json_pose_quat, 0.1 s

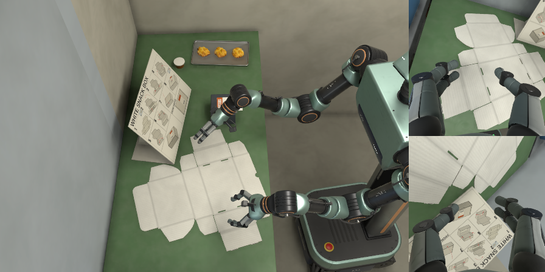R 702 -206 934, 70 20 -68, 40 68 61, 66, tips 0 -42 146, 12 40 147, -12 40 147. L 632 132 925, 68 -29 -67, -21 -96 20, 65, tips 0 42 145, 12 -41 147, -12 -41 147. Base. Camera 743 749 2368, -3 -55 -83, -99 14 -6
{"right": {"position": [0.702, -0.206, 0.934], "rotation": [0.319, 0.321, 0.860, 0.237], "gripper": 0.066, "thumb": [0.000, -0.042, 0.146], "index": [0.012, 0.040, 0.147], "middle": [-0.012, 0.040, 0.147]}, "left": {"position": [0.632, 0.132, 0.925], "rotation": [0.136, 0.913, -0.058, 0.381], "gripper": 0.065, "thumb": [0.000, 0.042, 0.145], "index": [0.012, -0.041, 0.147], "middle": [-0.012, -0.041, 0.147]}, "base": [0.000, 0.000, 0.000]}

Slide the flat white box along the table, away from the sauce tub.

{"right": {"position": [0.702, -0.206, 0.922], "thumb": [0.000, -0.043, 0.146]}, "left": {"position": [0.632, 0.132, 0.913], "gripper": 0.066}}
